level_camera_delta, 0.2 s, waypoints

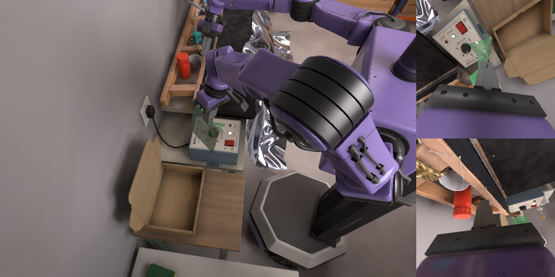R -28 685 908, -27 82 -50, 88 0 -47, 0. L -10 600 476, -17 98 1, -76 -13 -64, 2. Camera 882, -1 83 55, 100 2 0

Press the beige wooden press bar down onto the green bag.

R500510501499501500501 L485481568496524511503
